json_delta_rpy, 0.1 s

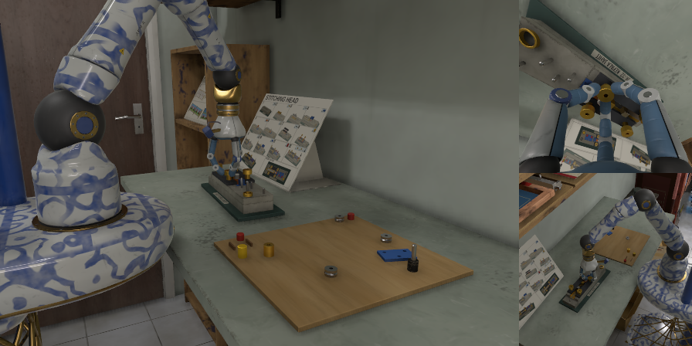R 442 236 90, -1 1 -100, -7 100 1, 19, tips 0 -17 146, 16 8 146, -16 9 146. Base. Camera 39 -784 351, 42 87 -24, 90 -44 -1

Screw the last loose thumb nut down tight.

{"arm": {"position": {"x": 1.0, "y": -0.4, "z": -0.8}, "rotation": {"roll": -0.1, "pitch": -0.2, "yaw": -12.2}, "grip": 0.03}}
